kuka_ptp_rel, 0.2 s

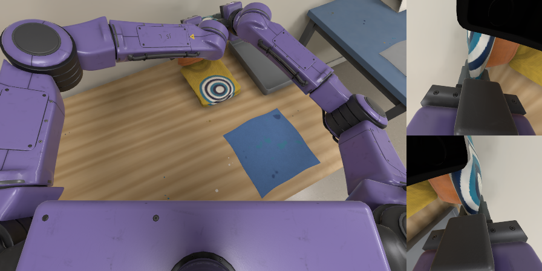R joints 63 25 119 77 -127 -51 -50, 740 -51 208, 78 38 -50, 45 22 86, 18. L joints 99 8 68 78 -107 -99 48, 679 63 208, 78 39 -50, -44 -23 -87, 18. Torso joints 742. Base. Head 0 66. Camera 110 0 654, 41 0 -91, 0 -100 0

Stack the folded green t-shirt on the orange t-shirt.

R: PTP_REL {A1 -1.33, A2 0.74, A3 0.75, A4 1.64, A5 -0.82, A6 -0.40, A7 0.43}
R: GRIP(13.0)
L: PTP_REL {A1 -0.15, A2 -0.16, A3 -0.25, A4 0.73, A5 0.16, A6 -0.68, A7 1.14}
L: GRIP(12.6)
